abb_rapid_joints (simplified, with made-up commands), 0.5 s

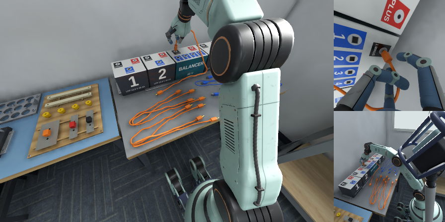R joints 15 21 52 8 64 -9, 678 -141 172, 47 -5 -88, 87 -10 48, 37, tips 0 29 102, 23 13 147, -22 12 147. Torso joints 34. Base. Camera 87 180 448, 54 -24 -81, -41 -91 0
MoveAbsJ [15.0,21.3,52.5,7.8,64.4,-8.7], v10, fine, tool0;
g_MoveTo 37.4;
Set_thumb [0.0,28.7,102.1];
Set_index [22.7,13.0,146.8];
Set_middle [-22.1,12.5,146.6];
Set_torso [34.4];
Set_base [0.0,0.0,0.0];

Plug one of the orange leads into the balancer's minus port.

MoveAbsJ [14.7,25.0,44.2,6.6,72.0,-7.3], v80, fine, tool0;
g_MoveTo 37.9;
Set_thumb [0.0,28.6,102.2];
Set_index [23.2,12.8,147.0];
Set_middle [-23.3,13.0,147.4];
Set_base [-0.1,-0.2,0.0];
